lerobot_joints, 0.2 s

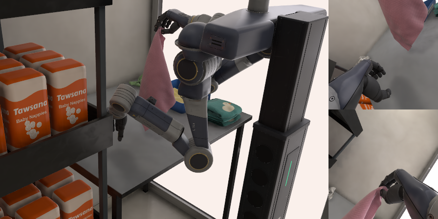R joints -23 51 -40 129 -33 -109 29, 412 29 1216, 72 12 -68, 67 11 73, 0, tips 16 45 122, 22 57 126, 4 55 125, -12 50 122, -27 52 109. L joints 14 -3 31 126 42 -101 -53, 342 286 903, 9 -5 -99, -90 43 -11, 44, tips 15 -17 124, 21 -76 125, 4 -76 125, -13 -77 122, -28 -78 110. Torso joints 595. Base. Camera -556 1014 1560, 61 -66 -44, -71 -70 6
{"right_j1.pos": -22.7, "right_j2.pos": 51.4, "right_j3.pos": -40.4, "right_j4.pos": 129.0, "right_j5.pos": -32.6, "right_j6.pos": -108.7, "right_j7.pos": 29.4, "right_grip.pos": 0, "right_thumb_x.pos": 15.6, "right_thumb_y.pos": 45.4, "right_thumb_z.pos": 121.6, "right_index_x.pos": 21.8, "right_index_y.pos": 57.3, "right_index_z.pos": 125.7, "right_middle_x.pos": 4.3, "right_middle_y.pos": 55.0, "right_middle_z.pos": 124.8, "right_ring_x.pos": -12.4, "right_ring_y.pos": 50.1, "right_ring_z.pos": 122.0, "right_little_x.pos": -27.5, "right_little_y.pos": 52.1, "right_little_z.pos": 109.2, "left_j1.pos": 13.6, "left_j2.pos": -3.2, "left_j3.pos": 30.9, "left_j4.pos": 125.9, "left_j5.pos": 42.5, "left_j6.pos": -101.1, "left_j7.pos": -52.6, "left_grip.pos": 46, "left_thumb_x.pos": 15.0, "left_thumb_y.pos": -17.4, "left_thumb_z.pos": 124.3, "left_index_x.pos": 21.1, "left_index_y.pos": -76.2, "left_index_z.pos": 125.4, "left_middle_x.pos": 3.8, "left_middle_y.pos": -76.0, "left_middle_z.pos": 125.3, "left_ring_x.pos": -12.7, "left_ring_y.pos": -76.5, "left_ring_z.pos": 122.1, "left_little_x.pos": -27.9, "left_little_y.pos": -78.2, "left_little_z.pos": 109.6, "t1.pos": 594.7, "forward.pos": 0.0, "left.pos": 0.0, "turn_left.pos": 0.0}

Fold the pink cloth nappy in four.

{"right_j1.pos": -25.1, "right_j2.pos": 45.2, "right_j3.pos": -39.3, "right_j4.pos": 124.6, "right_j5.pos": -40.9, "right_j6.pos": -104.2, "right_j7.pos": 31.1, "right_grip.pos": 0, "right_thumb_x.pos": 17.1, "right_thumb_y.pos": 59.2, "right_thumb_z.pos": 115.5, "right_index_x.pos": 19.9, "right_index_y.pos": 44.3, "right_index_z.pos": 121.0, "right_middle_x.pos": 4.6, "right_middle_y.pos": 49.6, "right_middle_z.pos": 122.1, "right_ring_x.pos": -12.4, "right_ring_y.pos": 50.1, "right_ring_z.pos": 122.0, "right_little_x.pos": -27.4, "right_little_y.pos": 52.0, "right_little_z.pos": 109.2, "left_j1.pos": 13.6, "left_j2.pos": -3.1, "left_j3.pos": 30.9, "left_j4.pos": 126.0, "left_j5.pos": 42.4, "left_j6.pos": -101.2, "left_j7.pos": -52.5, "left_grip.pos": 46, "left_thumb_x.pos": 15.1, "left_thumb_y.pos": -17.0, "left_thumb_z.pos": 124.3, "left_index_x.pos": 21.1, "left_index_y.pos": -76.3, "left_index_z.pos": 125.4, "left_middle_x.pos": 3.8, "left_middle_y.pos": -76.6, "left_middle_z.pos": 125.3, "left_ring_x.pos": -12.7, "left_ring_y.pos": -76.7, "left_ring_z.pos": 122.1, "left_little_x.pos": -27.8, "left_little_y.pos": -78.4, "left_little_z.pos": 109.5, "t1.pos": 593.8, "forward.pos": 0.0, "left.pos": 0.0, "turn_left.pos": 0.0}
